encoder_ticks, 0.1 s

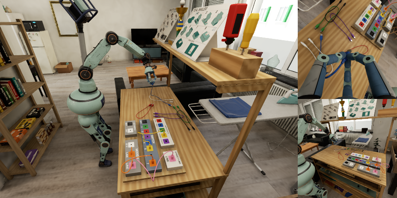R joints -9 33 91 -49 59 -151, 575 -73 1060, 15 -62 -77, -98 -17 -5, 5, tips 0 -13 145, 5 4 142, -11 7 145. Torso joints 315. Base. Camera 354 -1261 1580, 14 86 -50, 99 -16 0
1948,2423,3081,1491,2722,331,5,0,-13,145,5,4,142,-11,7,145,315,0,0,2048

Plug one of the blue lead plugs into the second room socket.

1966,2403,3053,1589,2745,398,0,0,-3,140,2,3,141,1,-4,137,315,0,0,2048
